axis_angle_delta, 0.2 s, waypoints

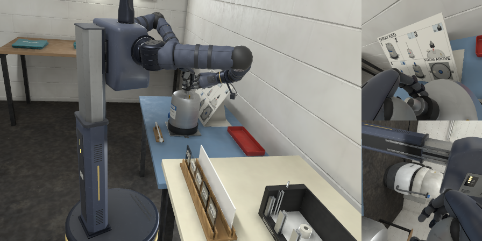R 399 -106 1043, 3 86 -50, -100 4 0, 15, tips 15 25 124, 16 68 125, 6 43 75, -10 40 66, -21 39 59. L 457 39 996, 0 -1 -100, -95 -31 0, 34, tips 15 -22 124, 24 -70 126, 6 -71 125, -10 -42 56, -22 -42 51. Base. Camera -511 -1206 1502, 55 72 -42, 82 -56 10

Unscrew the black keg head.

right position: 0.1 0.0 0.0; rotation: 0.07 -0.11 0.99 0.3; gripper: 1.6; thumb: 0.0 -0.1 0.0; index: 0.0 0.0 0.0; middle: 0.0 0.0 0.0; ring: 0.0 0.0 0.0; little: 0.0 0.0 0.1
left position: 0.0 0.0 0.0; rotation: 0.00 0.00 1.00 47.1; gripper: 1.9; thumb: 0.2 -2.2 -0.5; index: -0.2 1.1 -0.2; middle: 0.0 1.1 -0.4; ring: 0.0 0.1 0.1; little: 0.1 0.1 0.1
base: 0.0 0.0 0.0
